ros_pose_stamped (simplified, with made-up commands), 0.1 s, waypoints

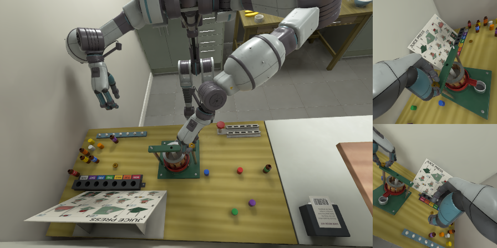R 538 -351 368, 3 0 -100, 100 0 3, 41, tips 21 27 153, 34 89 154, 9 88 155. L 709 -15 241, 0 1 -100, -73 68 0, 17, tips 22 -39 153, 33 -74 155, 9 -77 154. Base. Camera 1045 53 899, -55 -11 -82, -2 99 -13
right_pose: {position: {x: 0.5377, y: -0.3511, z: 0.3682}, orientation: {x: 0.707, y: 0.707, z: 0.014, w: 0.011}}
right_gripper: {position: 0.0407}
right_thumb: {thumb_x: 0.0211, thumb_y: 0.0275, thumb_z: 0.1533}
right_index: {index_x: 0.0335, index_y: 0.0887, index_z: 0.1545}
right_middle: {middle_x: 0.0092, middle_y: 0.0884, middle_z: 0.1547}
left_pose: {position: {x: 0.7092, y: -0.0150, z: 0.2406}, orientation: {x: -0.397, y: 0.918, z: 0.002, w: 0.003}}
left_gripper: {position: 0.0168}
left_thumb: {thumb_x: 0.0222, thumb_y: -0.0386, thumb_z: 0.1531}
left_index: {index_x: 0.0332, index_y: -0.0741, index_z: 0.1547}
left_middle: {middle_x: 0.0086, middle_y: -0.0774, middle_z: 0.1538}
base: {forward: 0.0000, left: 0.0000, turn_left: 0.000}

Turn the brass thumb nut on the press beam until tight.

right_pose: {position: {x: 0.5384, y: -0.3513, z: 0.3679}, orientation: {x: 0.707, y: 0.707, z: 0.008, w: 0.007}}
right_gripper: {position: 0.0406}
right_thumb: {thumb_x: 0.0209, thumb_y: 0.0277, thumb_z: 0.1533}
right_index: {index_x: 0.0334, index_y: 0.0885, index_z: 0.1548}
right_middle: {middle_x: 0.0091, middle_y: 0.0886, middle_z: 0.1548}
left_pose: {position: {x: 0.7121, y: -0.0161, z: 0.2426}, orientation: {x: -0.241, y: 0.971, z: -0.003, w: 0.000}}
left_gripper: {position: 0.0020}
left_thumb: {thumb_x: 0.0232, thumb_y: -0.0656, thumb_z: 0.1441}
left_index: {index_x: 0.0314, index_y: -0.0615, index_z: 0.1501}
left_middle: {middle_x: 0.0081, middle_y: -0.0661, middle_z: 0.1487}
base: {forward: 0.0002, left: 0.0006, turn_left: 0.000}
